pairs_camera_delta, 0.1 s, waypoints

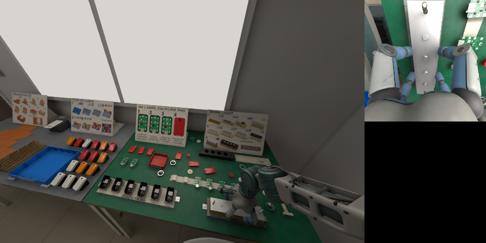R 254 408 573, 0 82 57, 82 -33 47, 80, tips 0 -49 157, 49 0 157, 0 49 157, -50 0 157. Base. Camera 711, 0 -82 -57

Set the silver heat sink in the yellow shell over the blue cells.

position x=+0 y=+3 z=+2 grip=-15 thumb thumb_x=+0 thumb_y=+9 thumb_z=-2 index index_x=-14 index_y=+0 index_z=-3 middle middle_x=+0 middle_y=-15 middle_z=-3 ring ring_x=+15 ring_y=+0 ring_z=-3 | base forward=+0 left=+0 turn_left=+0.0
